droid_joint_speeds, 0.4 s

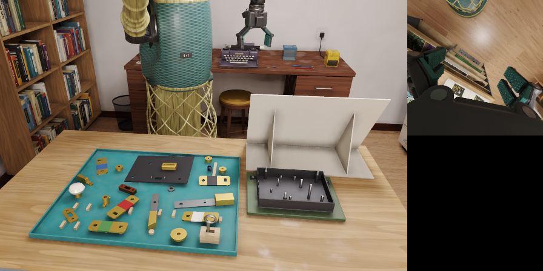R joints 121 5 87 107 119 81 -81, 477 248 305, 0 0 -100, 0 100 0, 112. Torso joints 623. Base. Camera 1814 -305 641, -85 21 -48, 24 97 0

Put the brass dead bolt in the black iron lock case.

[0.00, 0.00, 0.00, 0.00, 0.00, 0.00, 0.00, 0.00, 0.000, 0.229, 0.000, 0.000]
